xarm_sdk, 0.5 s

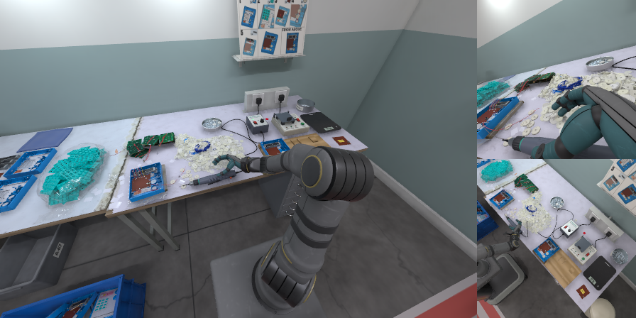R 467 89 74, -1 90 -43, 100 1 0, 58, tips 13 4 105, 21 74 105, 5 74 105. Base. Head -17 45. Camera 17 134 574, 68 -21 -71, -29 -96 0
arm.set_servo_cartesian([466.6, 88.7, 74.3, -179.6, -64.3, 90.4])
arm.set_gripper_position(610)
arm.move_thumb(12.8, 3.7, 104.7)
arm.move_index(20.6, 74.1, 105.3)
arm.move_middle(4.8, 74.1, 105.4)
base.move(0.0, 0.0, 0.0)
head.move(-17.1, 45.1)

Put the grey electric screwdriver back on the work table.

arm.set_servo_cartesian([467.1, 89.6, 148.8, -179.8, -45.4, 90.2])
arm.set_gripper_position(609)
arm.move_thumb(13.0, 4.0, 104.7)
arm.move_index(20.5, 73.7, 105.0)
arm.move_middle(4.8, 73.8, 105.2)
base.move(-0.1, -0.1, 0.0)
